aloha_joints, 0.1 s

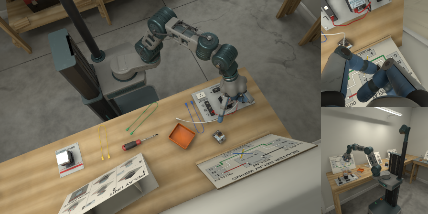R joints 10 53 18 76 -4 58 6, 476 -488 1107, 25 -39 -89, 37 -80 46, 0, tips 0 -7 133, -23 0 98, 0 13 131, -126 0 136. Torso joints 573. Base. Camera 77 -739 1996, 8 38 -92, 93 -37 -7
[0.167, 0.933, 0.318, 1.321, -0.078, 1.019, 0.099, 0.00, 0.000, -0.007, 0.133, -0.023, 0.000, 0.098, 0.000, 0.013, 0.131, -0.126, 0.000, 0.136, 0.573, 0.000, 0.000, 0.000]

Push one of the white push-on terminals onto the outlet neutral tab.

[0.168, 0.933, 0.318, 1.321, -0.078, 1.020, 0.099, 0.00, 0.000, -0.006, 0.132, -0.023, 0.000, 0.099, 0.000, 0.011, 0.129, -0.127, 0.000, 0.135, 0.573, 0.000, 0.000, 0.000]
